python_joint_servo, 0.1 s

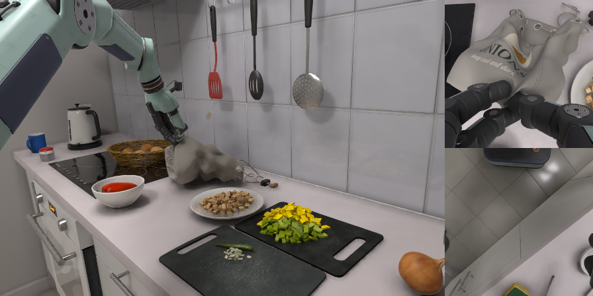R joints -31 33 8 86 -47 89 -71, 530 35 239, 0 0 -100, 0 100 0, 152, tips 0 -92 177, 15 90 178, -15 90 178. L joints 79 26 -12 58 3 62 28, 161 1002 184, 21 39 -90, 78 -62 -9, 0, tips 0 -1 174, 15 -17 176, -15 -6 178. Torso joints 535. Camera 373 46 389, -8 97 -25, 100 6 -6
right.servo_j([-0.538, 0.583, 0.134, 1.493, -0.821, 1.561, -1.236])
right.gripper.move(0.152)
right.move_thumb(0.000, -0.092, 0.177)
right.move_index(0.015, 0.090, 0.178)
right.move_middle(-0.015, 0.090, 0.178)
left.servo_j([1.377, 0.462, -0.207, 1.011, 0.049, 1.083, 0.485])
left.gripper.move(0.000)
left.move_thumb(0.000, -0.001, 0.174)
left.move_index(0.015, -0.017, 0.176)
left.move_middle(-0.015, -0.006, 0.178)
torso.move(0.535)

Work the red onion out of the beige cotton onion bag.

right.servo_j([-0.538, 0.582, 0.134, 1.494, -0.820, 1.560, -1.236])
left.servo_j([1.408, 0.404, -0.211, 1.076, 0.047, 1.113, 0.435])
left.move_thumb(0.000, -0.023, 0.160)
left.move_index(0.015, 0.000, 0.169)
left.move_middle(-0.015, 0.015, 0.166)
